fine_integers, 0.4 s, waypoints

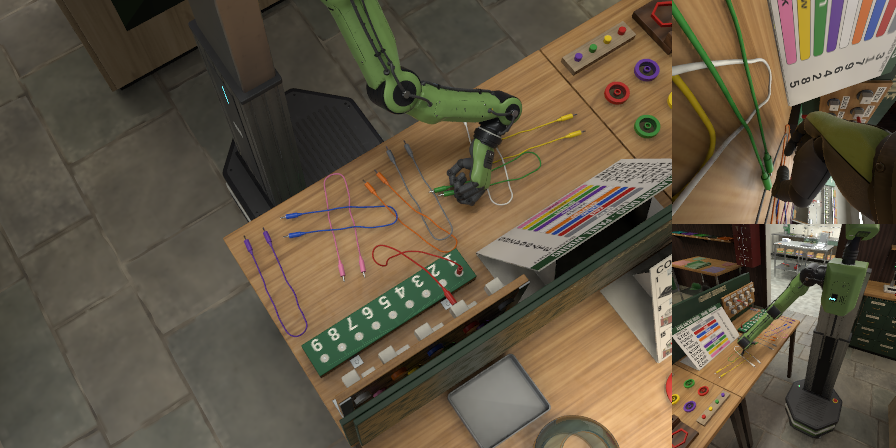R 138 -542 848, -76 22 -62, -29 -96 2, 8, tips 17 30 106, 18 64 108, 6 43 74, -10 40 66. Base. Camera -389 -1062 2512, 15 33 -93, 85 -53 -6
13750,-54179,84790,-26988,4105,13174,827,1725,3016,10600,1766,6374,10774,578,4313,7384,-976,4040,6639,0,0,0

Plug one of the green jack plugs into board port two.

13635,-53900,82546,-25754,3984,13315,836,1729,3008,10601,1720,6373,10725,565,4316,7398,-974,4040,6649,40,0,14
